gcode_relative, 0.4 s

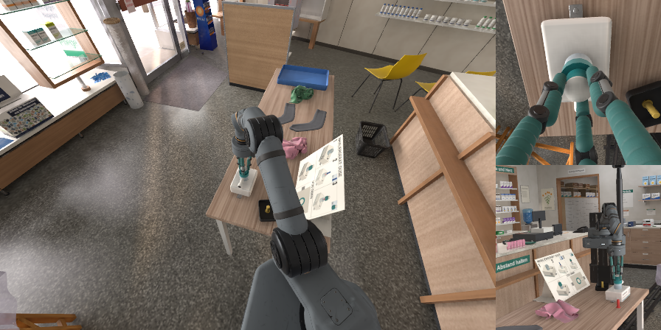R 556 376 135, 0 0 -100, 63 -77 0, 32. Base. Camera 13 191 865, 61 18 -77, 29 -96 0

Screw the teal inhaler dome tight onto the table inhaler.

G91 G1 X-1.1 Y-0.2 Z0.0 A0.0 B0.0 C0.0 S45.9
